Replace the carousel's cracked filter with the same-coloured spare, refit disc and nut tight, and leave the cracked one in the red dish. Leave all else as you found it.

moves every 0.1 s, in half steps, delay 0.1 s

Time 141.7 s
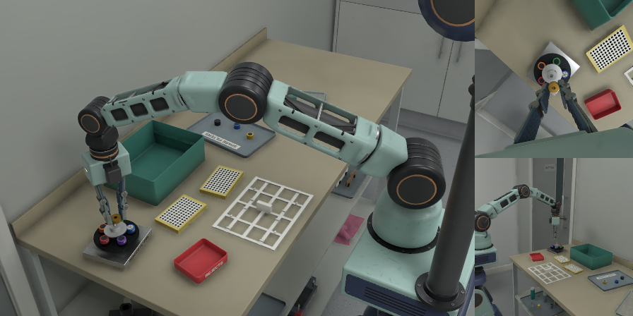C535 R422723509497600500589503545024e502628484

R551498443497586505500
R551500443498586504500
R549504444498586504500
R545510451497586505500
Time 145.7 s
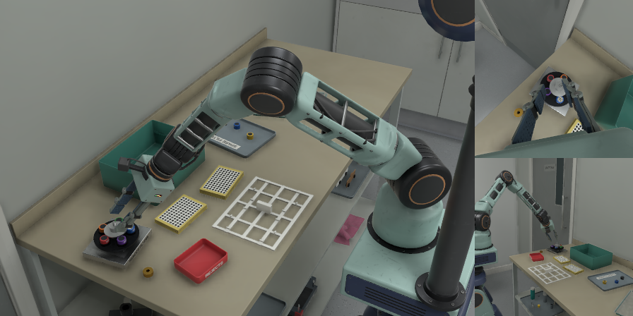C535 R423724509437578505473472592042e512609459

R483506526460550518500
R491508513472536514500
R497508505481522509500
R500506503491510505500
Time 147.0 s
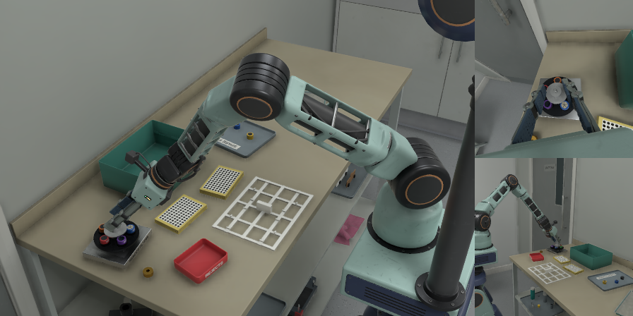C535 R418731514430571508511500599042e506616465

R500516500
R500510500
hold
hold
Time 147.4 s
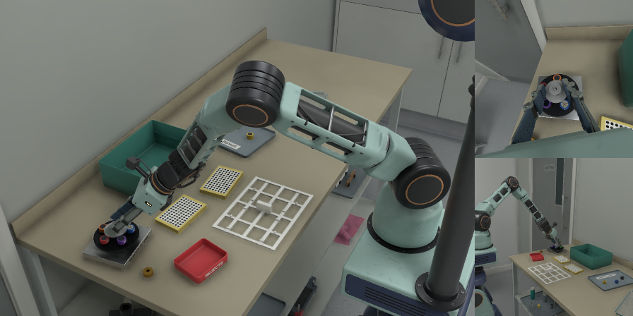C535 R418734514429570508511500599042e505618465

R500500500500500500479
hold
hold
hold
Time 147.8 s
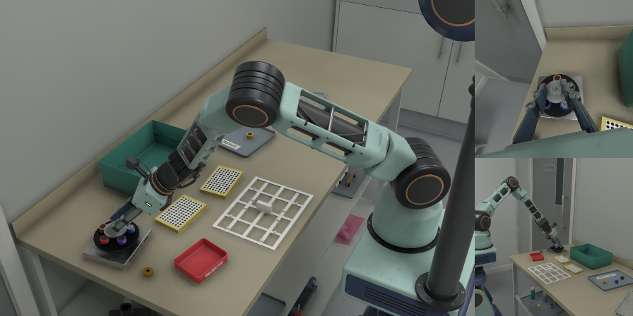C535 R418734514429570508511500599027e505618465

hold
hold
R500498497500500500492
hold
hold
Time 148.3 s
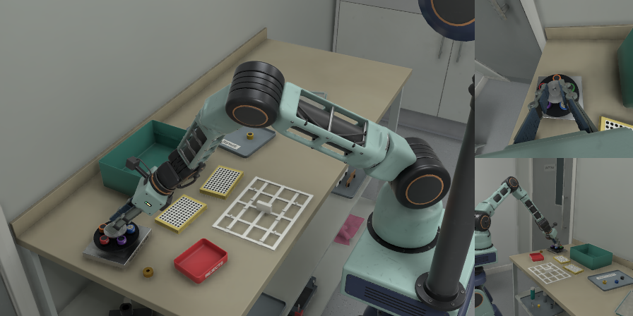C535 R418734514429570508511500599026e505618465

hold
hold
hold
hold
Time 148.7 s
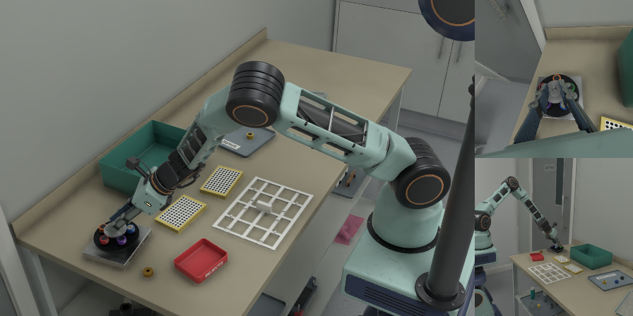C535 R418733514430570508511500599026e505618465

R500484497
R500470497
R500460497
R503460497e521470503
R523464496e523468496
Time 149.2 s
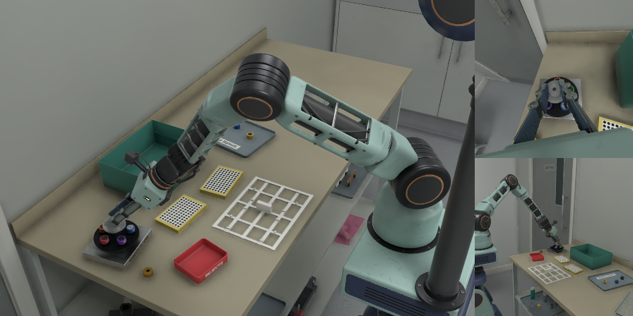C535 R418728514429570508511500599026e508614465

R547474496e526466491
R571486497e527468485
R588496492500502500500e527470482
R597502490e525474483
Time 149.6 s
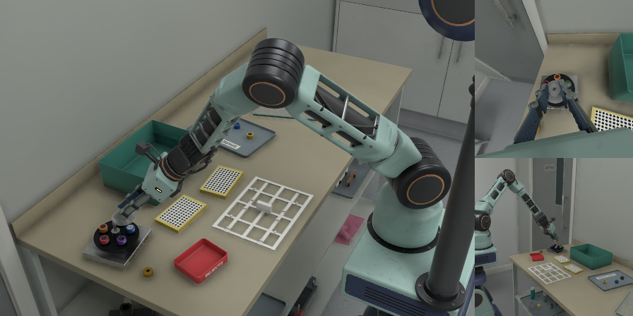C535 R428722513429570508511500599026e513607463

R597512490499502498500e519482486
R580538492
R561564495499502498500
R533582498
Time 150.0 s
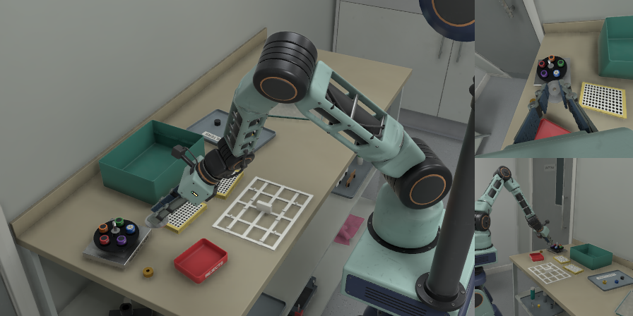C535 R448726511429570509513500599026e516604460

R511584501
R503570500502502499500
R500550500
R500530497
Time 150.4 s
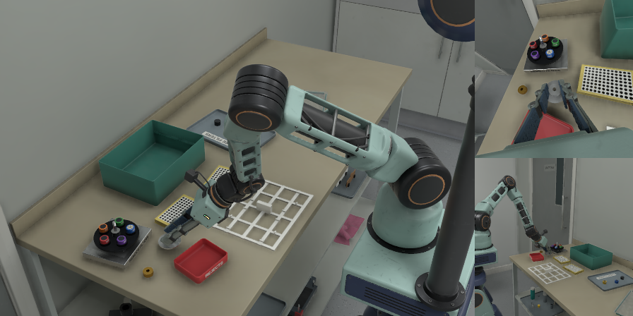C535 R452743511430570510514500599026e505618459

R500518500500500500515
hold
hold
hold
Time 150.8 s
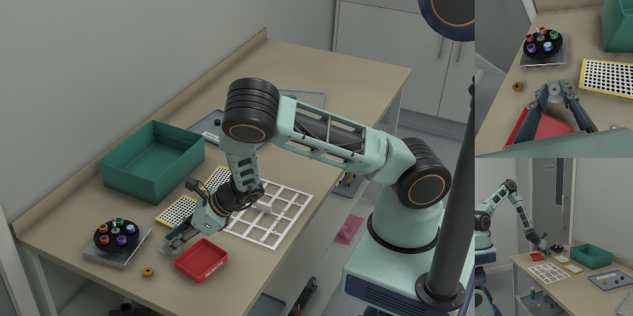C535 R452748511430570510514500599039e503623459

R500500500
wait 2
R500484500500500500488
R500466500e517470496
R501448502500502500500e530452492
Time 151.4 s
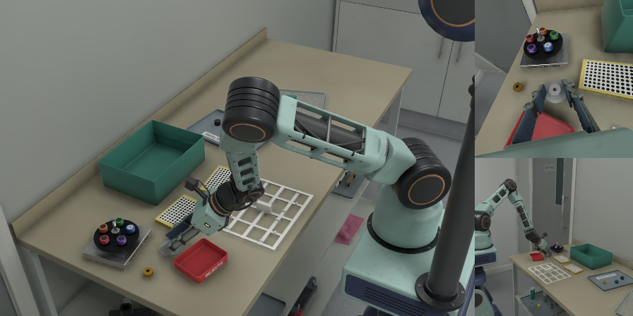C535 R452746511430570510514500599041e504621459

R498434501e541438496
R491420502499504498500e555426500
R478416506
R453438509500504500500
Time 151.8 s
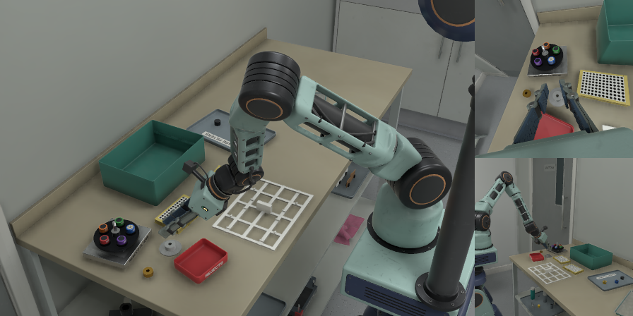C535 R451732511430571511516500599029e513608458

R427464516500506500500
R411484519
R411498519500504500500
R436520515
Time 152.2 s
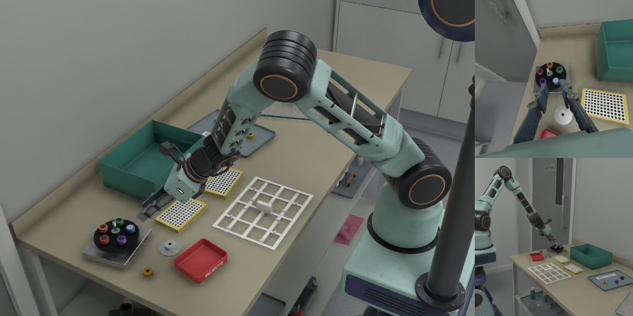C535 R437722514431571513519500598029e517603461

R463536506500504500500
R484538503
R497532500501500502500
R500518500
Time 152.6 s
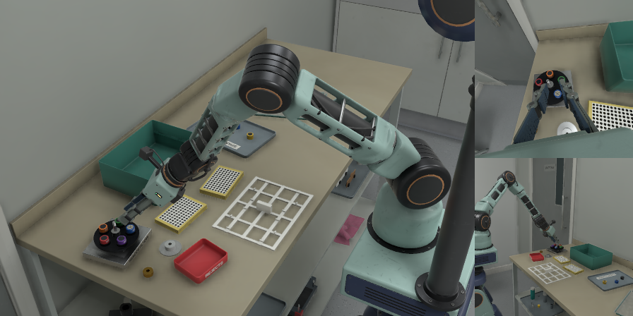C535 R427728516432572515522500598029e511610463

R500508500
R500502500
hold
hold
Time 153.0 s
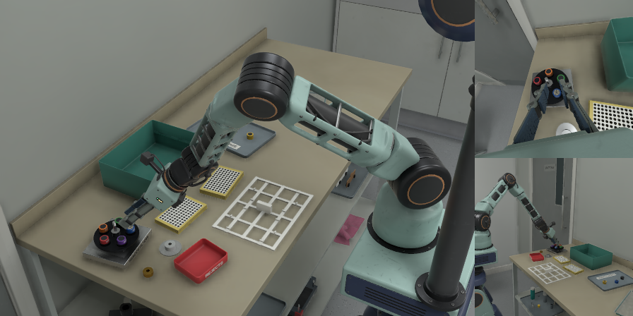C535 R427731516431571515521500598029e509613462

hold
R500512500
R501524502
R501528502
R501524502
hold
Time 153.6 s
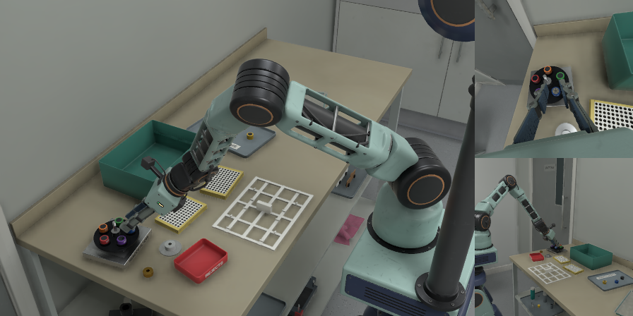C535 R427735516431571515521500598029e507616462

R500504500
hold
R500500500500500500486
hold
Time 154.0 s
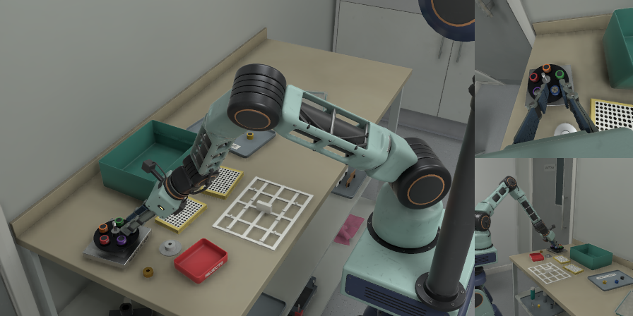C535 R427737516431571515521500598029e506618461

hold
hold
hold
R500500500500500500492
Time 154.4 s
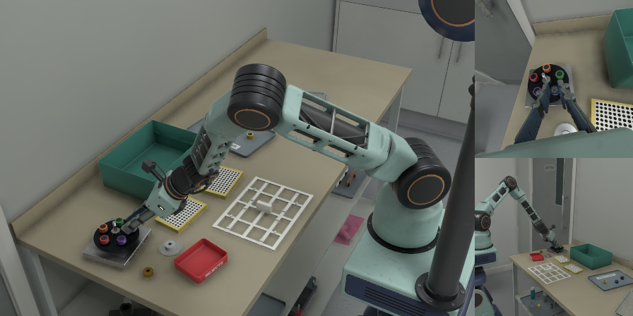C535 R427737516431571515521500598020e506618461

hold
hold
R500484500
R500466500
R501456502
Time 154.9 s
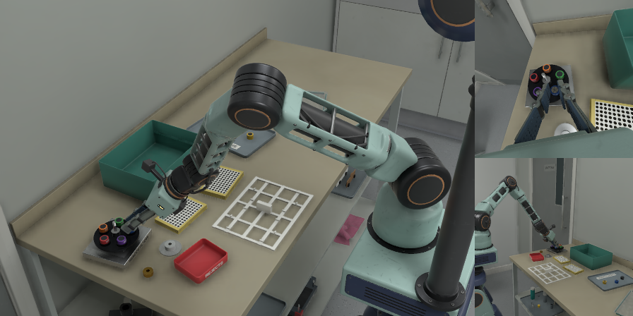C535 R427734516431571515521500598020e508615462

R501450502e528462505
R503442497500494500500e536454511
R515438493500490500500e541448517
R544458481499486498500e542452509
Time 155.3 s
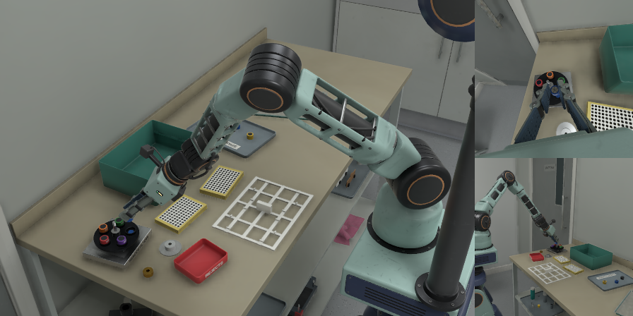C535 R428722516431571514519499598020e515605464

R573482466499482498500
R588496458500480500500
R591502458500482500500
R592508460499482498500
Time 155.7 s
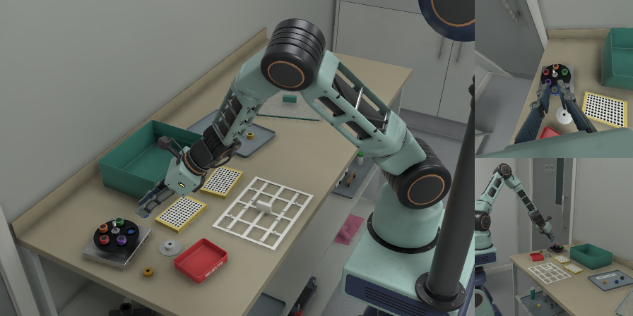C535 R444718509430571505506499600020e523597463

R589514460499480498500
R586528462499480498500
R580544468499482498500
R568558475499484498500e453542509
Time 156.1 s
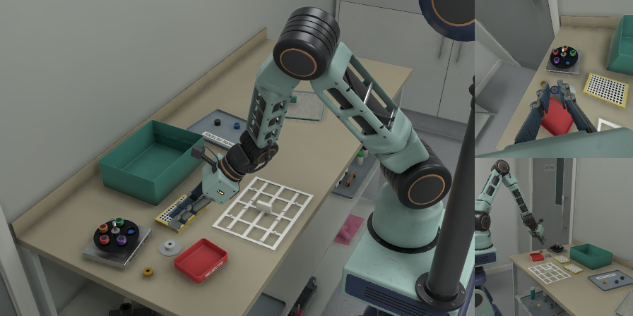C535 R461721501430571496494500600020e526595464

R554562480499486498500
R536550487500490500500
R523534493500492500500
R511518498
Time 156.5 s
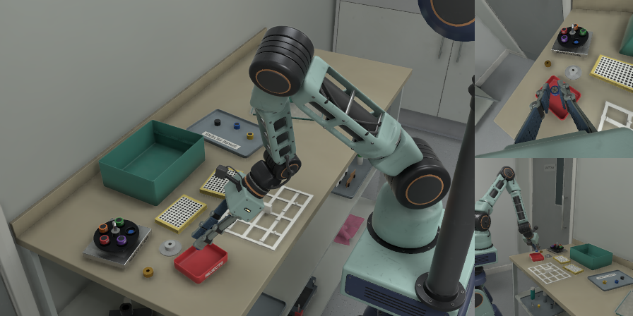C535 R473733496430571489484500599020e515604467

R503508500
R500502500
hold
hold
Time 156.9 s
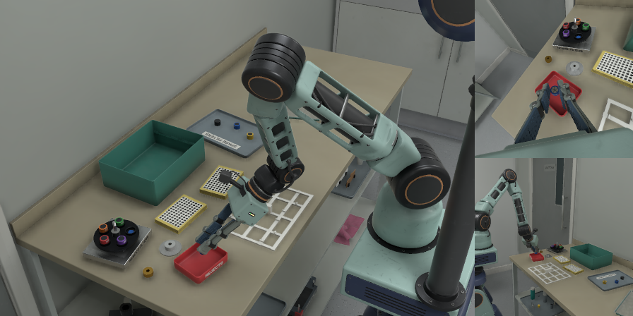C535 R475735496431571487482500598020e513607468

R492516499
R486534499
R489542499
R496542501
R500532500
